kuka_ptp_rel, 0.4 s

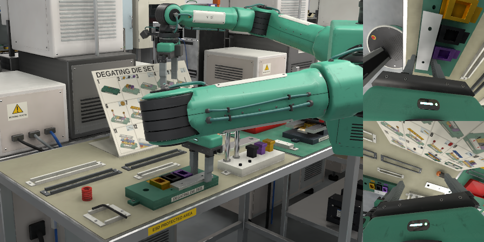R joints 103 42 -95 88 -80 94 -134, 646 -248 244, -1 0 -100, 0 -100 0, 110. L joints 82 28 -98 116 -102 83 -31, 457 53 38, 0 0 -100, 86 -51 0, 42. Torso joints 614. Base. Camera 181 1216 522, 27 -93 -27, -96 -28 1

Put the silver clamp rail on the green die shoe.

L: PTP_REL {A1 -0.06, A2 -1.02, A3 0.02, A4 0.12, A5 -0.26, A6 0.24, A7 1.16}
L: GRIP(41.8)
